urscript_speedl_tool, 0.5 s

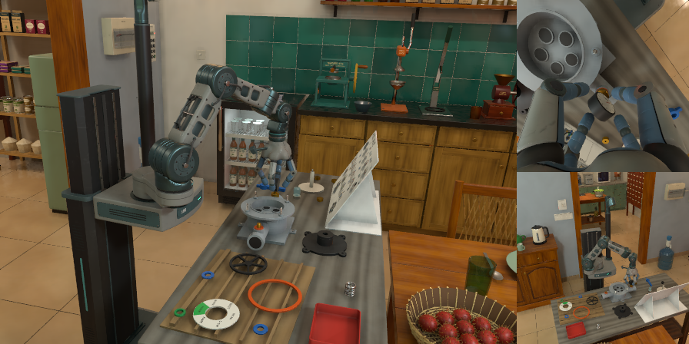R 79 578 1506, 0 100 0, 23 0 97, 68, tips 0 -44 157, 34 0 157, 0 42 157, -36 0 157. Base. Camera 705, 1 34 94, 100 -3 0

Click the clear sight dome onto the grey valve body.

speedl(in_tool([0.000, 0.002, -0.032, 0.00, 0.00, 0.00]), a=5)
rq_move(152)
set_thumb([0.000, 0.010, 0.000])
set_index([-0.003, 0.000, 0.001])
set_middle([0.000, -0.009, 0.000])
set_ring([0.006, 0.000, 0.001])
set_base([0.000, 0.000, 0.000])
